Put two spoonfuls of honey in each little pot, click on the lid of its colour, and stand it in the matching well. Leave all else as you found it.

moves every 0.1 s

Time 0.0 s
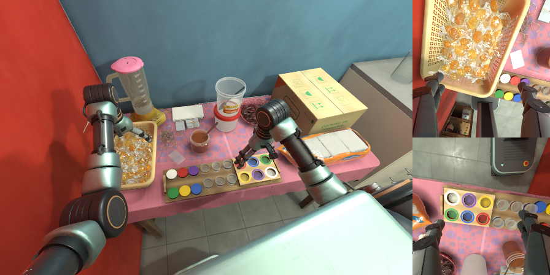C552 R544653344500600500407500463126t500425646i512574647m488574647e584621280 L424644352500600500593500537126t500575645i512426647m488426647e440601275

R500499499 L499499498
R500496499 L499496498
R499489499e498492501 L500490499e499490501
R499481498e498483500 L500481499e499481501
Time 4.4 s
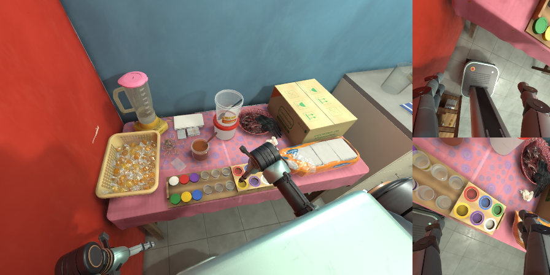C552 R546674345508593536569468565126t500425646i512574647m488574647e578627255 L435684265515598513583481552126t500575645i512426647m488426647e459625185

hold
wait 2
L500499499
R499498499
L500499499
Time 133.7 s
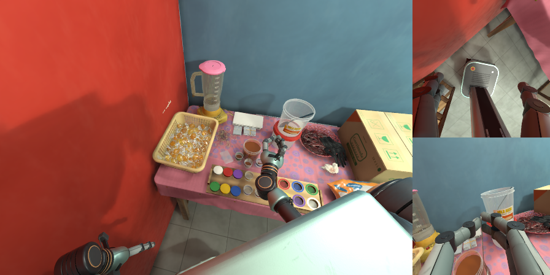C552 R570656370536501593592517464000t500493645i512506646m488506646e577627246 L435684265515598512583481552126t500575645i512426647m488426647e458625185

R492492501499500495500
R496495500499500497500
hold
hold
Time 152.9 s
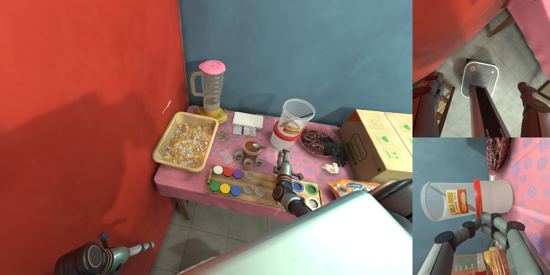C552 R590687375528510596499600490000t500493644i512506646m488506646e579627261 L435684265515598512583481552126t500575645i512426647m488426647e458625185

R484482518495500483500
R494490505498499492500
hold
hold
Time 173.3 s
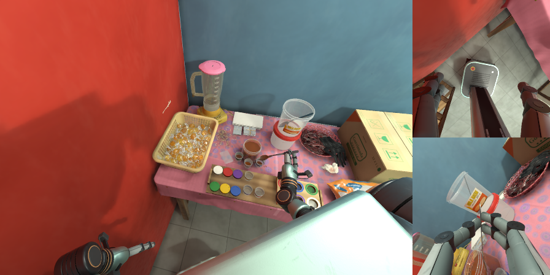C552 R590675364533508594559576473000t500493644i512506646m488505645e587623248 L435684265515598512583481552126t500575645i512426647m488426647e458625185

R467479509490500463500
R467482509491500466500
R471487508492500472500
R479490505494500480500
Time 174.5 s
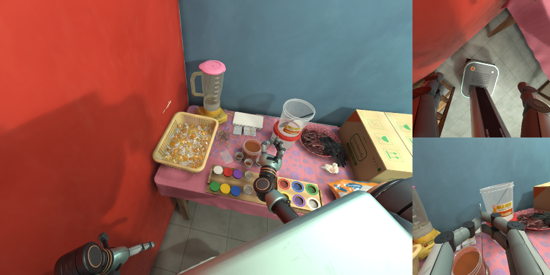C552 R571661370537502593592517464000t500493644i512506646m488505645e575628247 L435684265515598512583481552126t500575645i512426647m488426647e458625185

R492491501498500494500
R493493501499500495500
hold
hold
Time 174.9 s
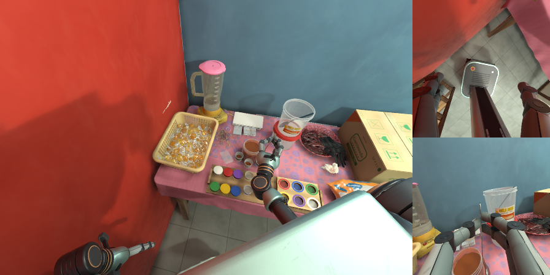C552 R568659370537501593592512463000t500493644i512506646m488505645e573629247 L435684265515598512583481552126t500575645i512426647m488426647e458625185

hold
hold
hold
hold
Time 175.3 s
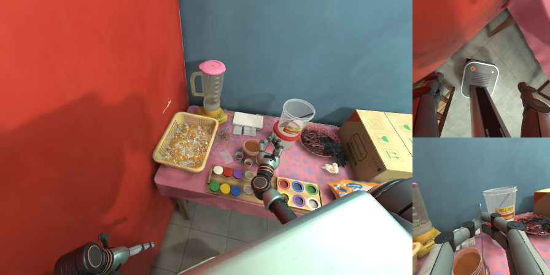C552 R568659370537501593592512463000t500493644i512506646m488505645e573629247 L435684265515598512583481552126t500575645i512426647m488426647e458625185

hold
hold
hold
R505496498501500503500
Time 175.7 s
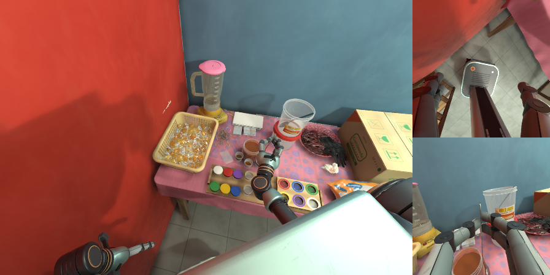C552 R569659370537501593592512463000t500493644i512506646m488505645e573629247 L435684265515598512583481552126t500575645i512426647m488426647e458625185

R511493496502500508500
R520495494504499515500
R527501492506500522500
R534508489508500528500
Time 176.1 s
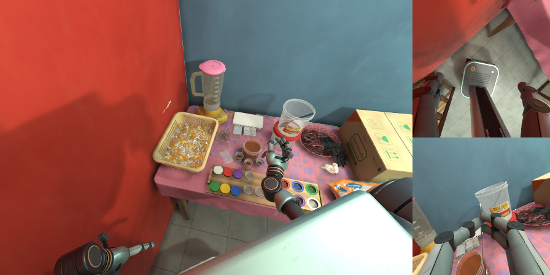C552 R578659368536504593586537465000t500493644i512506646m488505645e582625246 L435684265515598512583481552126t500575645i512426647m488426647e458625185

R537515488510500533500
R537521489510500535500
R534524490510501535500m500480489
R528527491510501534500
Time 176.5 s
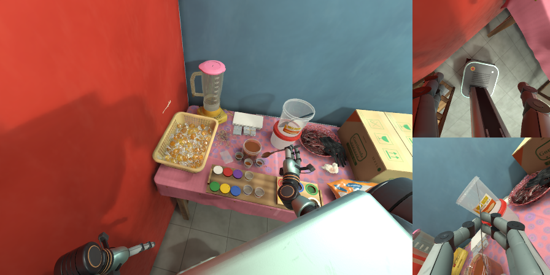C552 R592668364533508594558577474000t500493644i512506646m488505645e592619246 L435684265515598512583481552126t500575645i512426647m488426647e458625185

R524530492510500534500
R519531494509500533500
R513531496508500531500
R508529497508501529500
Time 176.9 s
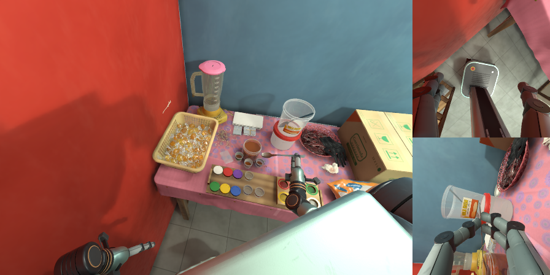C552 R600682362529510595517597485000t500493644i512506646m488506645e591620249 L435684265515598512583481552126t500575645i512426647m488426647e458625185

R505526497507501526500
R502520498506500521500
R499514501504500515500
R486506519502500508500
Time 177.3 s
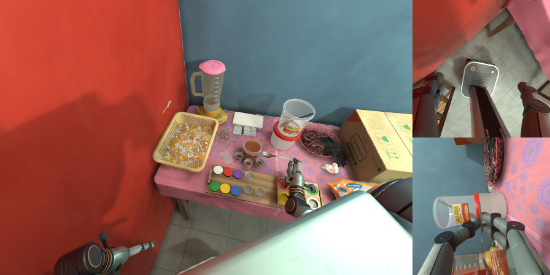C552 R600690362526510596490599493000t500493644i512506646m488506645e586624253 L435684265515598512583481552126t500575645i512426647m488426647e458625185

R470500540500500501500
R465489543497500490500
R471480534494500481500
R484482518494500483500
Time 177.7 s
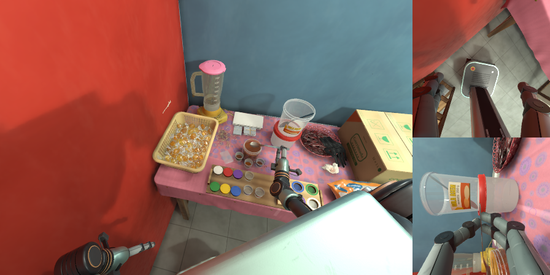C552 R588685378528510596507599488000t500493644i512506646m488506645e579627262 L435684265515598512583481552126t500575645i512426647m488426647e459625184

R495490505
R500497499500500498500
hold
hold
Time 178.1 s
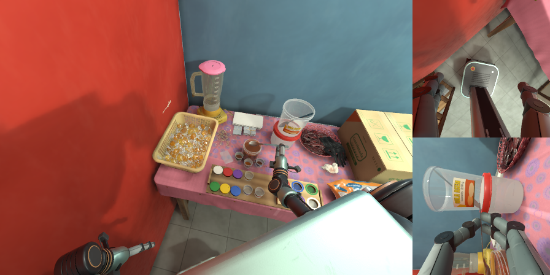C552 R587684379528510595510599487000t500493644i512506646m488506645e578627263 L435684265515598512583481552126t500575645i512426647m488426647e458625185

hold
hold
hold
hold
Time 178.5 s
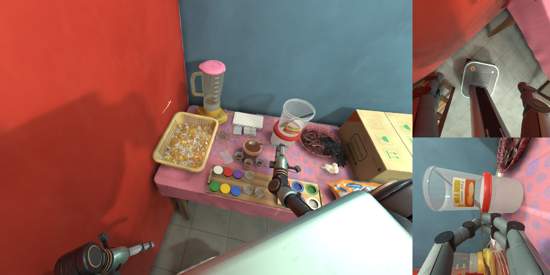C552 R587684379528510595510599487000t500493644i512506646m488506645e578627262 L435684265515598512583481552126t500575645i512426647m488426647e458625185

R496490500496500486500
R491481501492500471500
R485481503490500464500
R479491505489500462500
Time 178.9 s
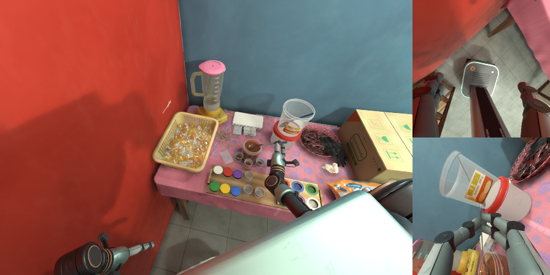C552 R583678380532509594547585476000t500493644i512506646m488506645e578627261 L435684265515598512583481552126t500575645i512426647m488426647e458625185

R476501506491500467500
R477510506495500479500
R483513504498500491500
R490510502
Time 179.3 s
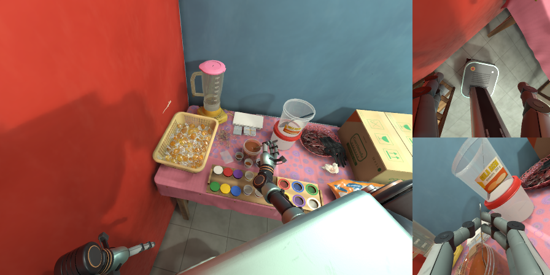C552 R575682382534506594568567471000t500493644i512506646m488506645e568630265 L435684265515598512583481552126t500575645i512426647m488426647e458625185

R497506500500500502500
R502502498501500505500
R507500497502500508500
R512500495504500514500
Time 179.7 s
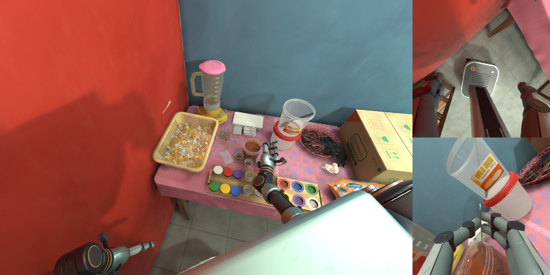C552 R576684382534507594561574472000t500493644i512506646m488506645e568630266 L435684265515598512583481552126t500575645i512426647m488426647e458625185

R516502494507500523500
R520506493509500532500
R521509493510500536500
R516508494510500533500
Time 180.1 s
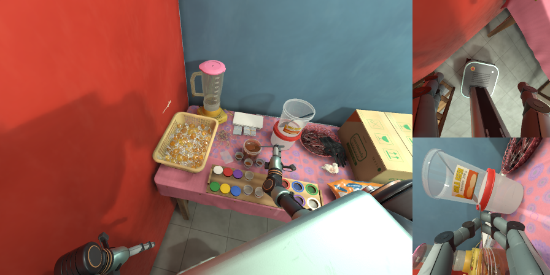C552 R584687379530510595523596483000t500493644i512506646m488506645e573628265 L435684265515598512583481552126t500575645i512426647m488426647e458625185

R510505494508500527500
R505504492506500520500
R502502491504500513500
R501496491
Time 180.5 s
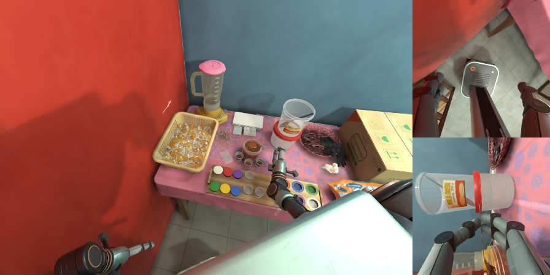C552 R586689376527510596497600491000t500492645i512505645m488506645e575628264 L435684265515598512583481552126t500575645i512426647m488426647e458625185

R501491494
R501489496
R500490497
R499490497t500523487
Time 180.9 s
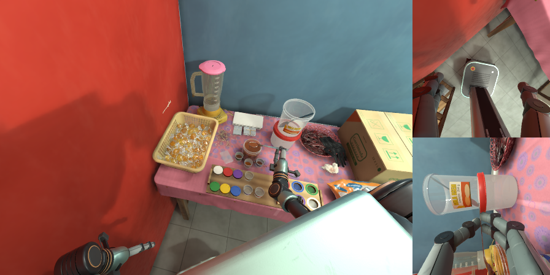C552 R587685375527510596497600491000t500492645i512505645m488506645e578627260 L435684265515598512583481552126t500575645i512426647m488426647e458625185

R500490497
R500489498
R500489499
R500489500
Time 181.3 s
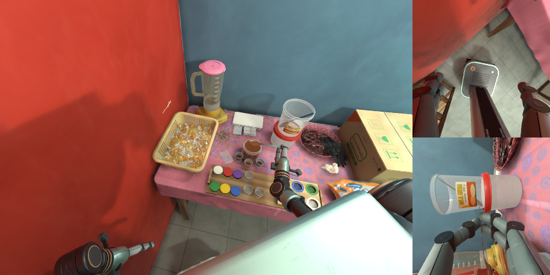C552 R587681375527510596497600491000t500492645i512505645m488506645e581626257 L435684265515598512583481552126t500575645i512426647m488426647e458625185

R500489500
R500490500
R500490500
R500489501
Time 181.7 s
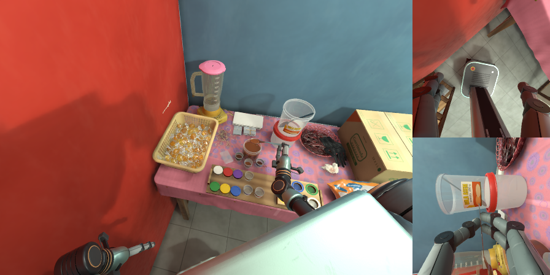C552 R587677375527510596497600491000t500492645i512505645m488506645e584625256 L435684265515598512583481552126t500575645i512426647m488426647e458625185

R500489502
R500490503
R500491504
R499492505
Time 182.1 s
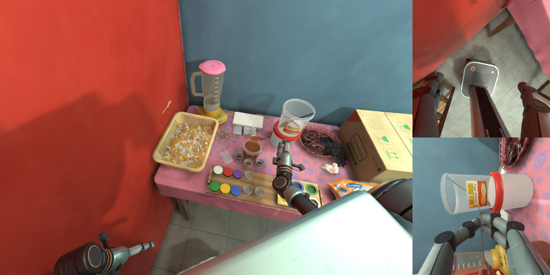C552 R587673377527510596497600491000t500492645i512505645m488506645e586624256 L435684265515598512583481552126t500575645i512426647m488426647e458625185

R499494506
R499496507
R500499508
R500503507
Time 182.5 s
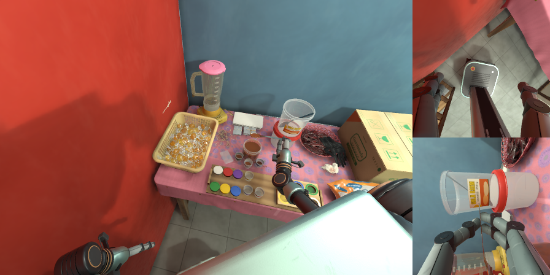C552 R587673380527510596498600491000t500492645i512505645m488506645e585624258 L435684265515598512583481552126t500575645i512426647m488426647e458625185

R499505505
R499507504
R499507503
R499508502500500501500
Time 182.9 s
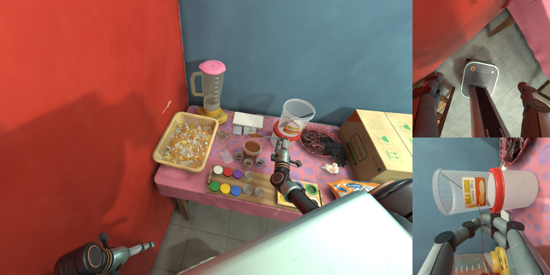C552 R587676382527510596497600491000t500492645i512505645m488506645e582625261 L435684265515598512583481552126t500575645i512426647m488426647e458625185

R499509501t500524486i500482490
R499508501
R499508500
R500508500
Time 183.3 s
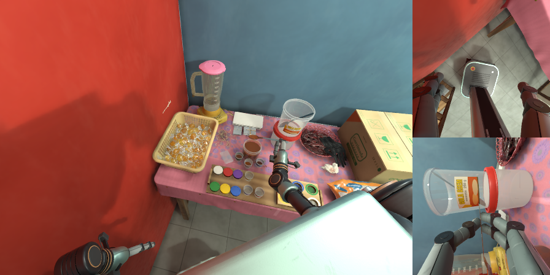C552 R587680383527510596497600491000t500492645i512505645m488506645e580626264 L435684265515598512583481552126t500575645i512426647m488426647e458625185

R500508500
R500509499
R499508499
R500508498
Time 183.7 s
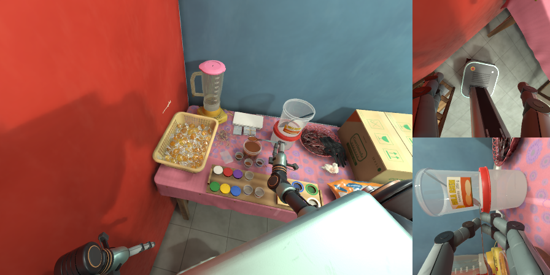C552 R587684383527510596497600491000t500492645i512505645m488506645e577627266 L435684265515598512583481552126t500575645i512426647m488426647e458625185

R500507497
R500508497
R502507493
R509505482
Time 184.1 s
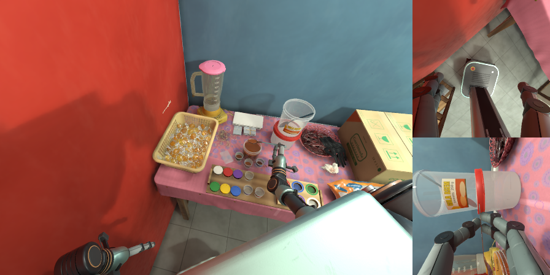C552 R587688381527510596497600491000t500492645i512505645m488506645e575628267 L435684265515598512583481552126t500575645i512426647m488426647e458625185

R517504468
R525503455
R527502453500500499500
R518498468500500497500
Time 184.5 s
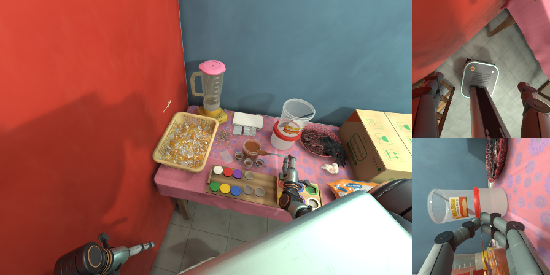C552 R597689364527510596498599490000t500492645i512505645m488506645e583625256 L435684265515598512583481552126t500575645i512426647m488426647e458625185

R508493485499500493500
R500487496496500486500
R497482500494500478500
R492477502492500471500
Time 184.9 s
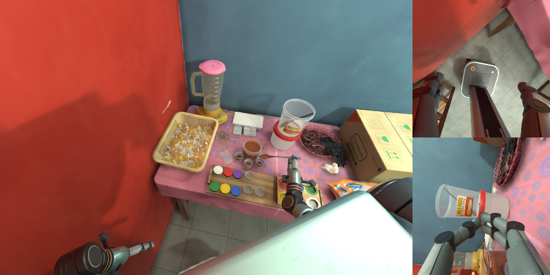C552 R597684362529509595522596484000t500492645i512505645m488506645e588623250 L435684265515598512583481552126t500575645i512426647m488426647e458625185

R487474503491500467500
R480474504490500464500
R474475507490500462500
R468478509490500462500
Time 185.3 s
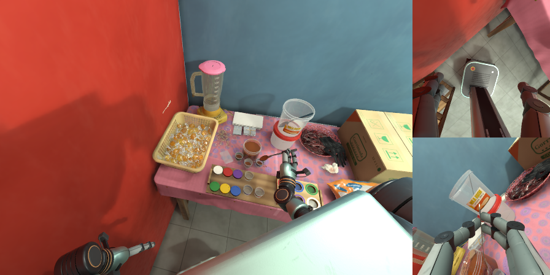C552 R589673365534507594565570471000t500492645i512505645m488506645e587623248 L435684265515598512583481552126t500575645i512426647m488426647e458625185

R466481509490500464500
R468485508492500469500
R475489506494500476500
R483491504496500485500
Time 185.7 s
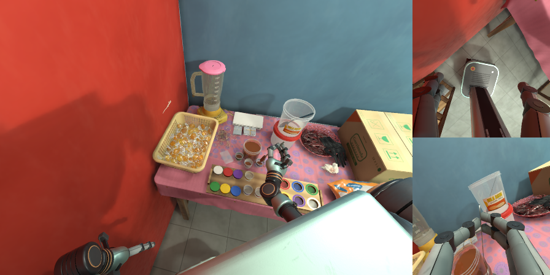C552 R577668368536503593587535465000t500492645i512505645m488506645e578627248 L435684265515598512583481552126t500575645i512426647m488426647e458625185

R489490503497499491500
R492490502498499493500
R493491501498500493500
R492491501498500494500
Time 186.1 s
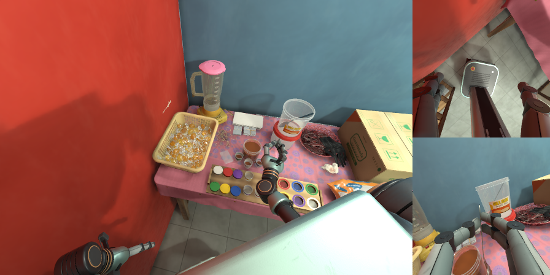C552 R573664369536503593590524464000t500492645i512505645m488506645e576628247 L435684265515598512583481552126t500575645i512426647m488426647e458625185

R492490502499500494500
R492490502499500494500
R492491501498500494500
R492492501498500494500
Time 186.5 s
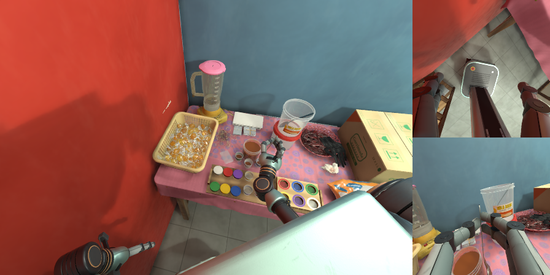C552 R570661370537502593592515464000t500492645i512505645m488506645e574628247 L435684265515598512583481552126t500575645i512426647m488426647e458625185

R492492501499500494500
hold
hold
hold
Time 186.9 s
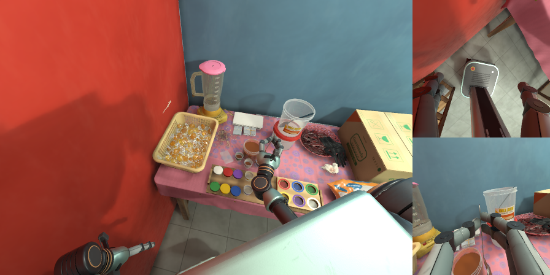C552 R569659370537501593592511464000t500492645i512505645m488506645e573629247 L435684265515598512583481552126t500575645i512426647m488426647e458625185

hold
R500499499
hold
hold
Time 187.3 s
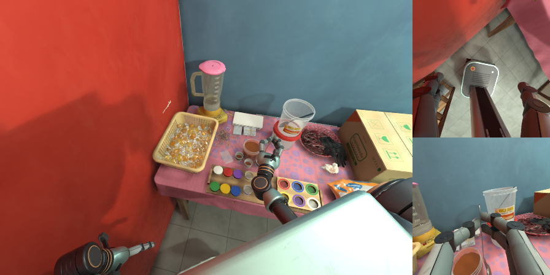C552 R569659370537501593592511464000t500492645i512505645m488506645e573629247 L435684265515598512583481552126t500575645i512426647m488426647e458625185

hold
hold
hold
R504494498501500504500
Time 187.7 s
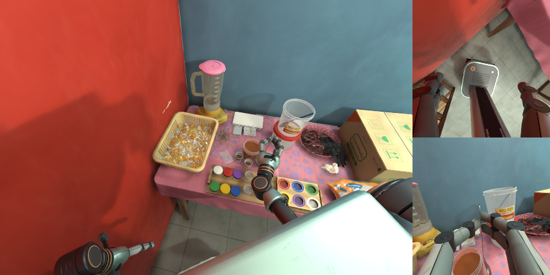C552 R569659370537501593592512464000t500492645i512505645m488506645e573628247 L435684265515598512583481552126t500575645i512426647m488426647e458625185

R510491496502500510500
R520494493505500517500
R529501491507500523500
R536508489508500528500t500524485i500483491m500481489
